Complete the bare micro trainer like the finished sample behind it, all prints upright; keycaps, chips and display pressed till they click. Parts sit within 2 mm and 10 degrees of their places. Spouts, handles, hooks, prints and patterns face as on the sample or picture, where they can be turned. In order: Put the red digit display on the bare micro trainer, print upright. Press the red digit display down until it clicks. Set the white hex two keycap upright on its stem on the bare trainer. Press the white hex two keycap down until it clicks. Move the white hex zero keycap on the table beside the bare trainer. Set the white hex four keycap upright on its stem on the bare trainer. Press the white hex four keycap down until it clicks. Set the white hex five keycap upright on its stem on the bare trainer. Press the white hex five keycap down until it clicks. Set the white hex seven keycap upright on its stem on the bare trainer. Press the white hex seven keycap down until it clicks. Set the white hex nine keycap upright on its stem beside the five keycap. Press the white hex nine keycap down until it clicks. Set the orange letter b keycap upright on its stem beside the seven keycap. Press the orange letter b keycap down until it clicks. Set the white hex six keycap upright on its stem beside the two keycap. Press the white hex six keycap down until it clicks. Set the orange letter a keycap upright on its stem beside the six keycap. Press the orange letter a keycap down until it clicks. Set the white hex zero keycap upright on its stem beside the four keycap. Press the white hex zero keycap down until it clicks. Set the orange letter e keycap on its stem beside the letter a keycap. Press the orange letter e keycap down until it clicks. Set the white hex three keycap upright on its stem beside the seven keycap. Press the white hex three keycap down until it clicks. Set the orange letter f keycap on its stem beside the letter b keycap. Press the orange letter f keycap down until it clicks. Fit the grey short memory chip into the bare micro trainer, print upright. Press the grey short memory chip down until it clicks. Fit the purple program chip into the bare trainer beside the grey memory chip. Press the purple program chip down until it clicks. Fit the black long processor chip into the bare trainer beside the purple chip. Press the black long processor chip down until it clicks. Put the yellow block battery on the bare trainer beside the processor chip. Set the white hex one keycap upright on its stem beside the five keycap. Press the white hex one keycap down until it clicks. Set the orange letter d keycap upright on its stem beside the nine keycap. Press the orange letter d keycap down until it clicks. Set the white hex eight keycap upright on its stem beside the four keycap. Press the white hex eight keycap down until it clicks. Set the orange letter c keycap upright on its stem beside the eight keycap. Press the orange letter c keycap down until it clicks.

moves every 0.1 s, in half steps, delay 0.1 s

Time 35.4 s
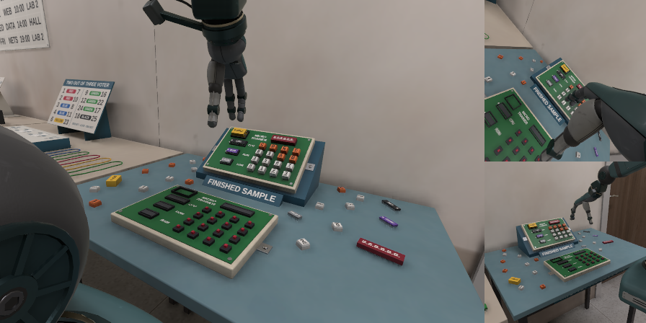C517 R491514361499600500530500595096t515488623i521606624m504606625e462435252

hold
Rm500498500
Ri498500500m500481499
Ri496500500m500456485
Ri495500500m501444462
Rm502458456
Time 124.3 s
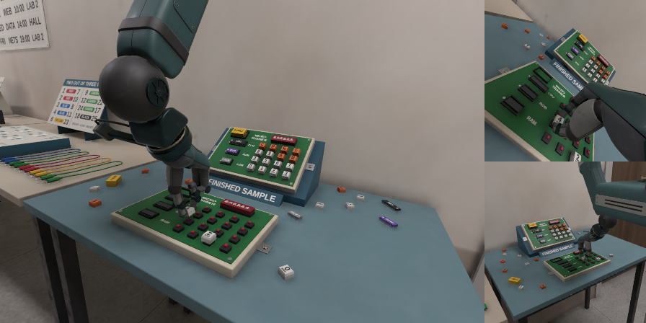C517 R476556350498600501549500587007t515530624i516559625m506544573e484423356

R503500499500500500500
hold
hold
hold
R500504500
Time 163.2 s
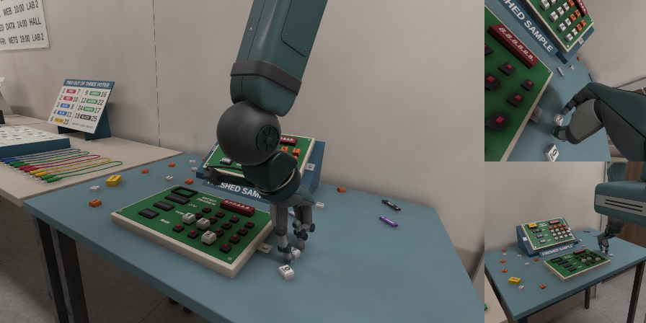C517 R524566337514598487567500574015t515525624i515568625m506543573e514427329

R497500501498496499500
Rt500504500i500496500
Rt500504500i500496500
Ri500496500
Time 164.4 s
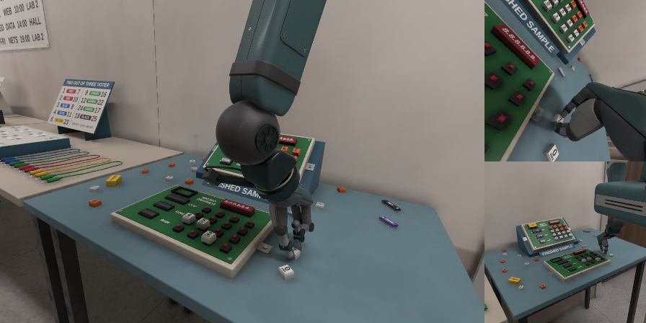C517 R523566337515598487566500575005t515532624i516560625m506544573e514427329

R500496500t500502500
R499490502
R491470500500498500500
R475448501500496500500
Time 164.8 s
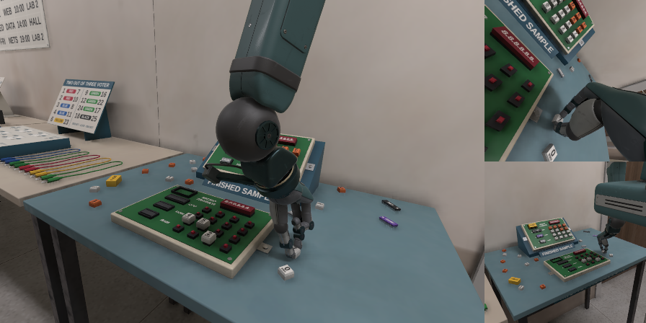C517 R523565337515598487566500575005t515532624i515561626m506543572e514426329

R440438500500488500500
R409444501500482500500
R393466502498476499500
R399490503498474499500
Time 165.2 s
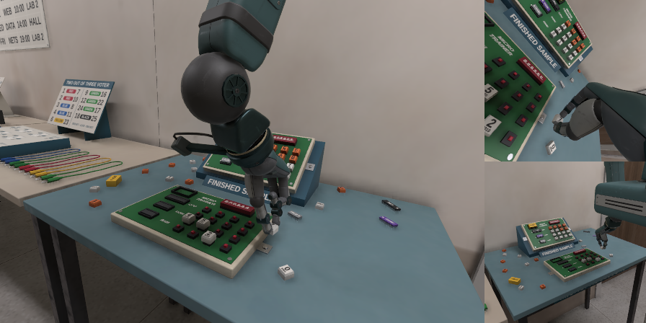C517 R510553337516598488559500581005t515532624i515561626m506543572e509416333

R428514501500482500500
R462526502500490500500
R486520502
hold
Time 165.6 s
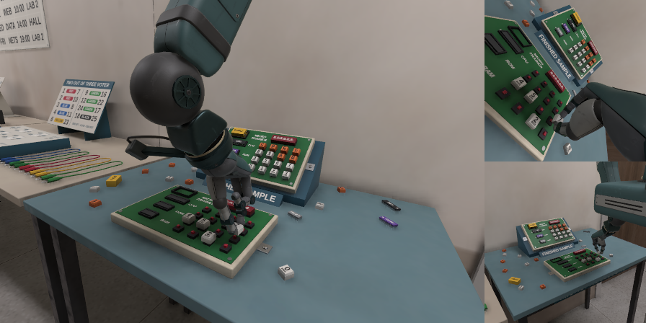C517 R498555337518598490549500587005t515532624i515560626m506543572e503422341

hold
hold
hold
R499504502
R499508502
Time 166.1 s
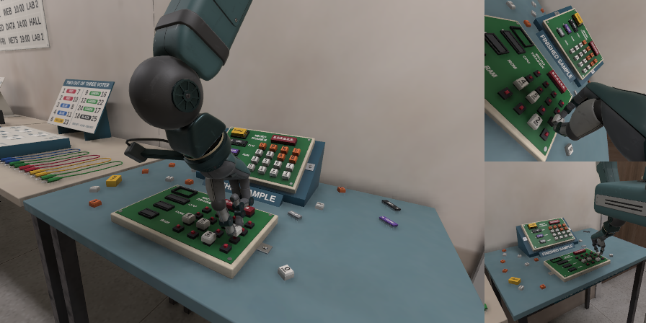C517 R497556337518598490549500587005t515532624i515560626m506543572e503423342

R499512502500500500500
R500514500
hold
R500504500
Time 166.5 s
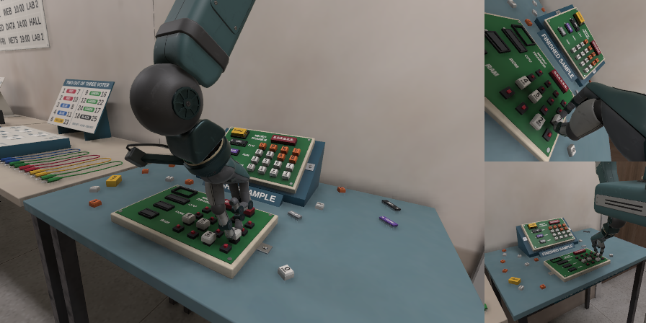C517 R497557338518598490549500587005t515532624i515560626m506543572e503425342

hold
hold
R500500500t500501500
Ri500499500
